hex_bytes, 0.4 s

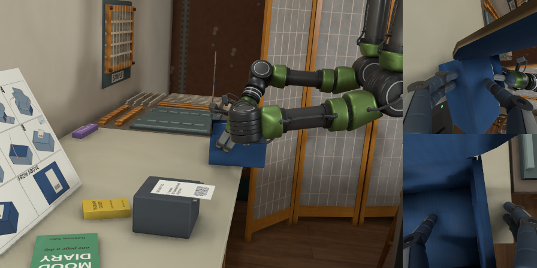R 114 391 1510, -37 93 4, 7 -2 100, 121, tips 0 -70 145, 12 68 147, -12 68 146. L 89 319 1300, -21 58 79, 32 -72 62, 46, tips 0 33 146, 12 -29 145, -12 -33 147. Base. Camera 1209, 1 24 97, 100 -6 0

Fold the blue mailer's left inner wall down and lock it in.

80080080080080080011D80080080080080080080080080081582986DA7889A889A32800800800800800800800800800800800800
